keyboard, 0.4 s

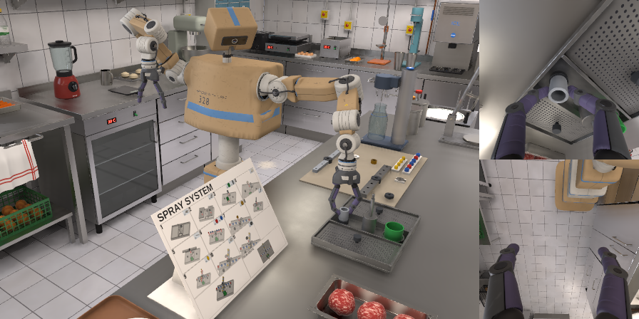R -365 485 1704, 0 100 0, 82 0 -57, 126, tips 0 -74 146, 0 74 147. L 362 718 1220, 1 99 -17, 99 1 16, 24, tips 0 20 145, 0 -21 146. Base. Camera 774, 0 40 92, 100 -1 0

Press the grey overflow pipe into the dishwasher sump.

L> f2 w1 x15
